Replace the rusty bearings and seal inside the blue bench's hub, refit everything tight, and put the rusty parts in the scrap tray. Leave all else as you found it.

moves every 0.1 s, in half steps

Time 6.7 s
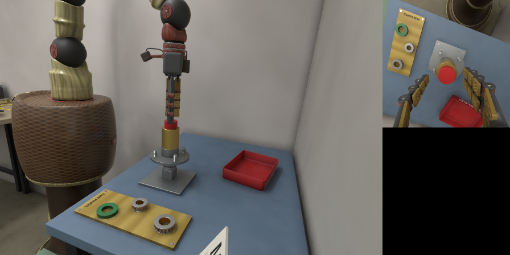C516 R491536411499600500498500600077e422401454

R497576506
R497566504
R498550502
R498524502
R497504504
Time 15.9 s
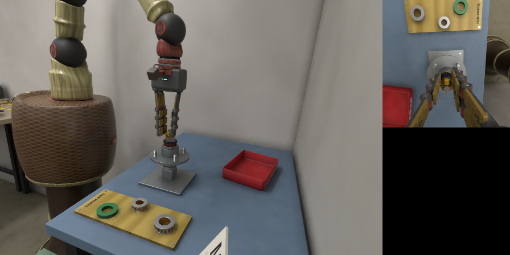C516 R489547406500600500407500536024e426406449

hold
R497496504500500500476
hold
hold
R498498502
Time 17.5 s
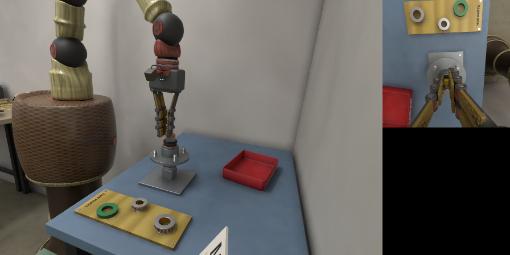C516 R488547404500600501407500536010e425406447

R488496474
R488496474
R488496476
hold
hold
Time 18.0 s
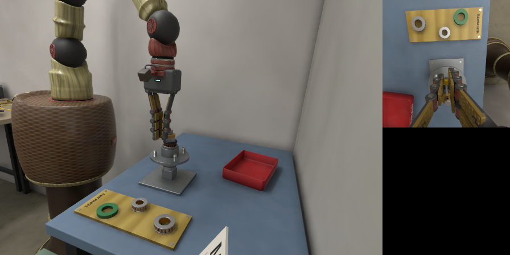C516 R486547397501600500407500536010e424407445

R497496504
hold
R498492502
R500470500500502500500
R509450497500508500500
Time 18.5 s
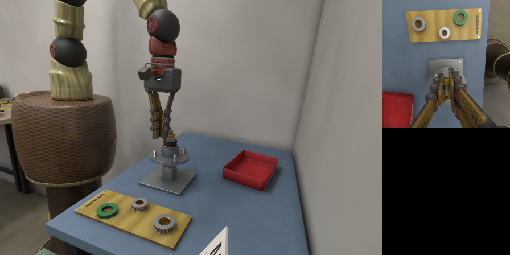C516 R486545398500600500407500537010e424406446

R542452489498522502500
R576472481495534503500
R595506476495546503500
R596534474495554503500
R583556478495558503500
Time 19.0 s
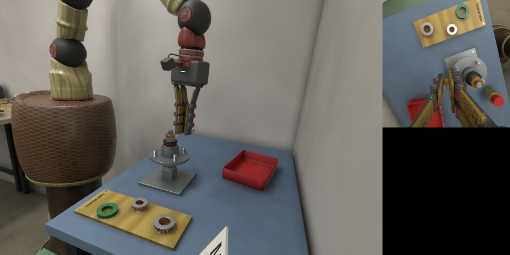C516 R505542392496600498425499566010e436413442

R570568482493560503500
R555580485493562503500
R544588489493562503500
R534598492495558503500
R523602494497554504500
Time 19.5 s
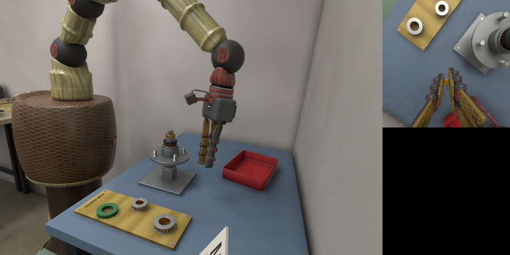C516 R521565388489599497471500596010e454435435

R513600498498546502500
R504592501498536502500
R500566502498520500500
R497540504
R498518502
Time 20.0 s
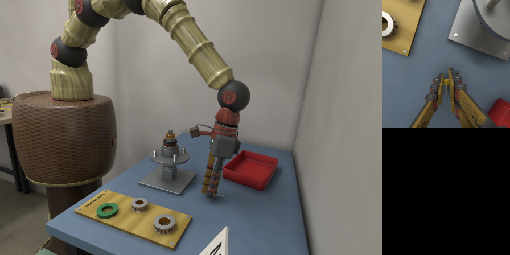C516 R523586387487599499497500600010e461451430

R495512503
R498504502
hold
hold
R498500502500500500512
hold
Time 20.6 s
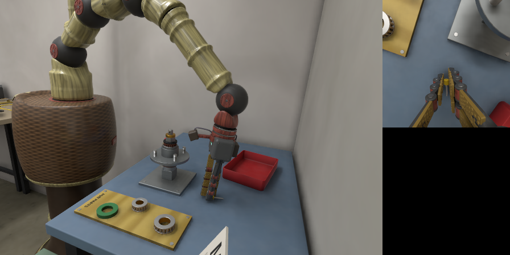C516 R523588387488599499497500600010e462452430

hold
hold
R498500502
hold
hold
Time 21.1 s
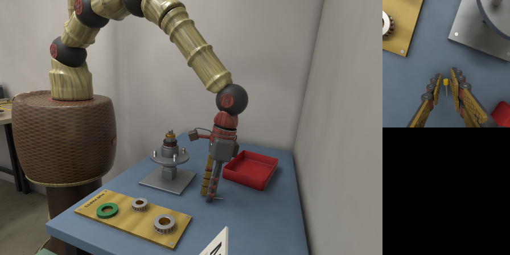C516 R523588387488599499497500600021e462452430

hold
hold
hold
R498472502500504500519
R497442504500510500521
R495408503498526498500
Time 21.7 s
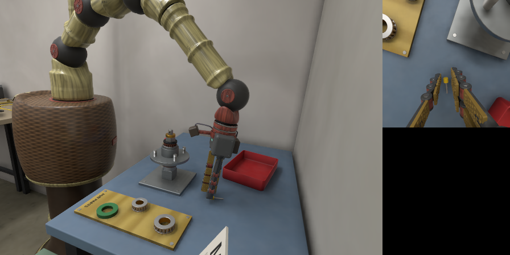C516 R523583387488599500501500600022e460449431

R488394508499542496500
R484386511499556496500
R479388517501564496500
R469394525499570496500
R460400532497574495500
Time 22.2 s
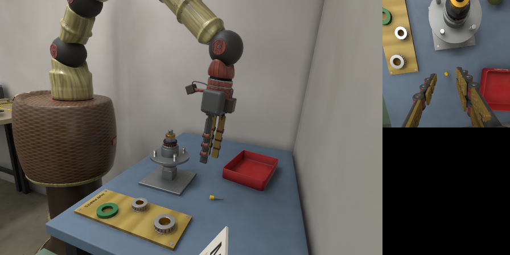C516 R519555391494600503550500587043e449428436

R446412543497576495500
R434426552497576495500
R423448560496570497500
R418470563496564499500
R418502563498556500500
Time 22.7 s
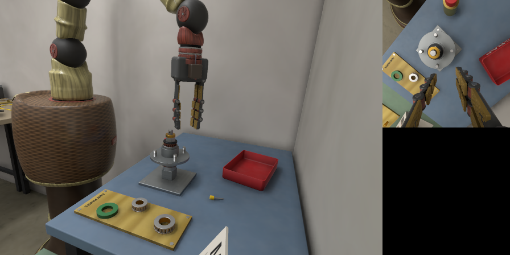C516 R501539404500600501593499537043e429407449

R427526557498546500500
R453538535500528502500
R483536513
R498530502
R500520500500498500460
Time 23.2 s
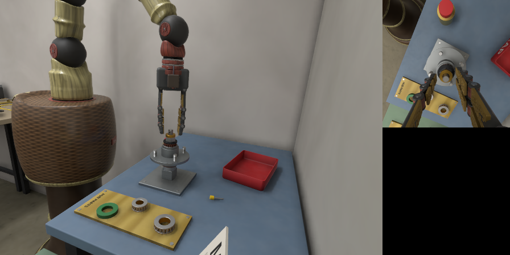C516 R491548412500600500599500515043e426406451

R498506502500500500460
R495498503500500500460
hold
hold
R500496502500500500460
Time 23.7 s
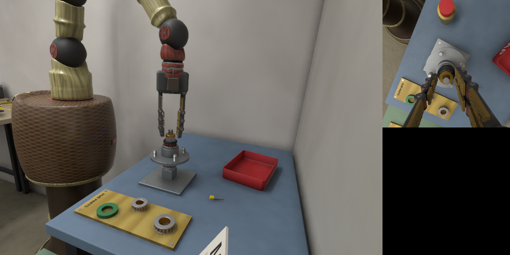C516 R491549412500600500599500516036e427407451

R498496502500500500464
R498496502
hold
hold
hold
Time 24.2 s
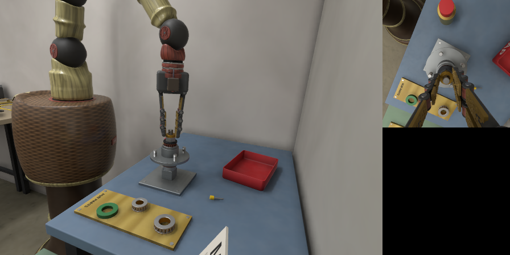C516 R491549412500600500599500516028e427407451

hold
R500482502
R500468502
R498450502
R501440496498502498500
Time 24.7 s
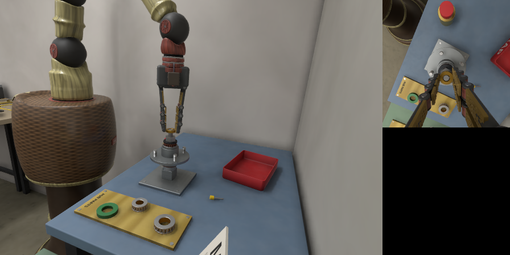C516 R491544412500600500599500516028e424404453

R518442469498514500500
R536456441500530500500
R548494421502542500500
R551530415500548500500
R545558425498552500500
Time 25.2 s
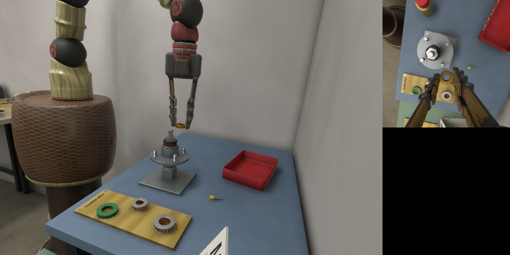C516 R501538396500600501599500487028e430409445

R539572438498554500500
R529584452496556497500
R521594461496556497500
R515602472498554498500
R511606482498550500500
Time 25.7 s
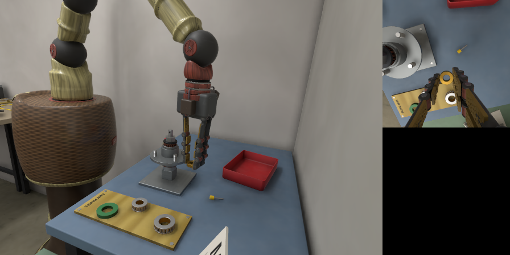C516 R509562383500600501580501440028e443427432

R506604489498542500500
R503594496498534498500
R498568502498520498500
R495540503
R497518504
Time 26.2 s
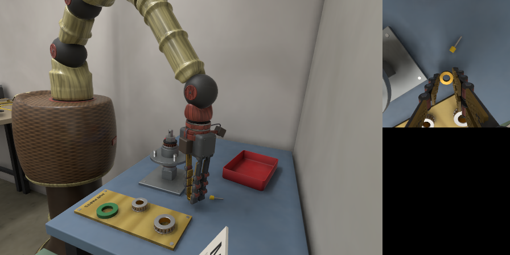C516 R511584381500600501563500422028e450441426

R497512504
hold
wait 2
R498496502
hold
R498498502
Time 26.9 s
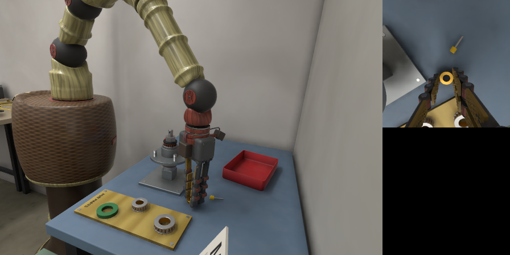C516 R511586381500600500563500422028e451443426

R498500502
hold
hold
hold
R500498502
R500500502
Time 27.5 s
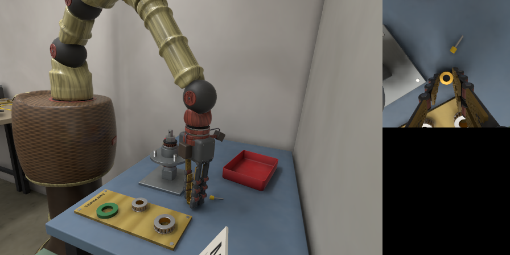C516 R511587381500600500563500422028e451443426

R498500502
hold
hold
hold
R497498504
R497500504
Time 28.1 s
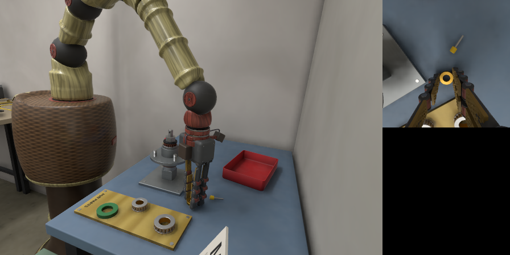C516 R511587381500600500563500422028e451443426

R498500502
hold
hold
hold
R500498502
R500500502
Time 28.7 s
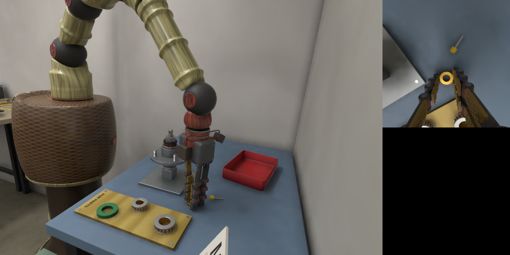C516 R511588381500600500563500422028e451444425

hold
R497502504
hold
hold
R497502504498500500513
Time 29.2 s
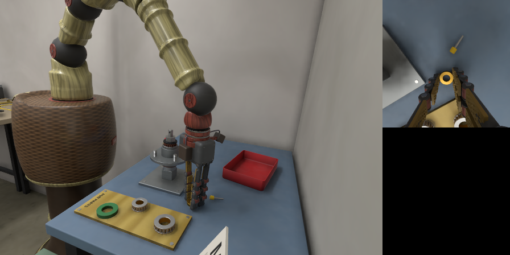C516 R511588381500600500563500422028e451444425

hold
hold
hold
hold
R498498502
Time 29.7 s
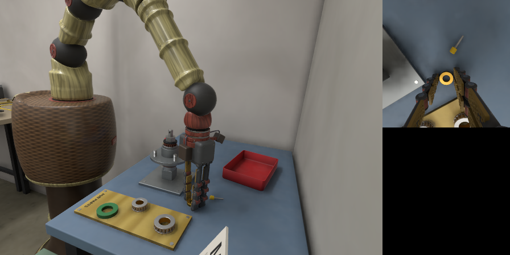C516 R511588381500600500563499422039e451444426

hold
hold
hold
hold
R495472503500506500500
R495442503500512500500
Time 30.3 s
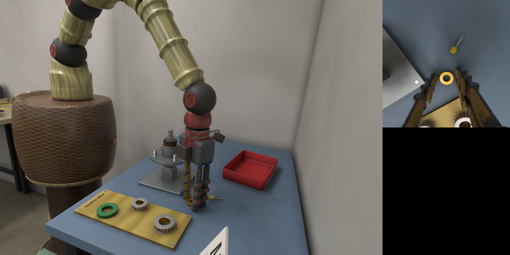C516 R510587381500600500562500421041e451443426

R497410506500522500500
R492396511500532500500
R491388515500540500500
R486390520502546500500
R481394529502552500500
